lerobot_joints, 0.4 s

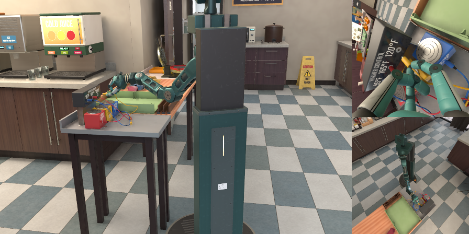R joints -37 37 74 55 -35 131, 562 498 160, 31 69 -66, -28 -59 -75, 16, tips 0 28 104, 9 5 151, -9 5 151. Torso joints 657. Base. Camera -1538 507 645, 93 -20 -30, -21 -98 -2
{"j1.pos": -37.3, "j2.pos": 37.0, "j3.pos": 73.6, "j4.pos": 54.8, "j5.pos": -34.9, "j6.pos": 130.8, "grip.pos": 11, "thumb_x.pos": 0.0, "thumb_y.pos": 28.4, "thumb_z.pos": 103.8, "index_x.pos": 9.1, "index_y.pos": 5.2, "index_z.pos": 150.9, "middle_x.pos": -9.0, "middle_y.pos": 5.2, "middle_z.pos": 150.9, "t1.pos": 656.7, "forward.pos": 0.0, "left.pos": 0.0, "turn_left.pos": 0.0}

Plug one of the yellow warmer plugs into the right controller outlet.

{"j1.pos": -38.0, "j2.pos": 40.2, "j3.pos": 67.3, "j4.pos": 57.0, "j5.pos": -32.6, "j6.pos": 127.4, "grip.pos": 1, "thumb_x.pos": 0.0, "thumb_y.pos": 28.3, "thumb_z.pos": 103.8, "index_x.pos": -0.5, "index_y.pos": -0.5, "index_z.pos": 145.5, "middle_x.pos": 0.9, "middle_y.pos": -0.7, "middle_z.pos": 144.8, "t1.pos": 656.7, "forward.pos": -0.1, "left.pos": 0.0, "turn_left.pos": 0.0}
